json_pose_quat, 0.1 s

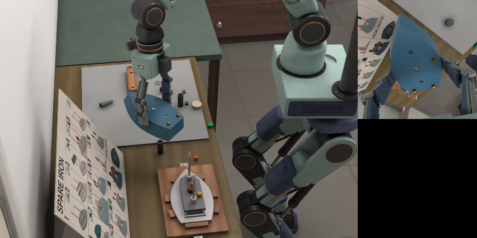R 468 244 976, -5 15 -99, -54 -84 -10, 100. Base. Camera 419 1418 1988, -1 -75 -66, -100 1 1
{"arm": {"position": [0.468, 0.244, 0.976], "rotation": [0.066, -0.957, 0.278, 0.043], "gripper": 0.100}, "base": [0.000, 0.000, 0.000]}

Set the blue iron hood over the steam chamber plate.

{"arm": {"position": [0.448, 0.277, 0.987], "rotation": [0.084, -0.929, 0.357, 0.058], "gripper": 0.089}}
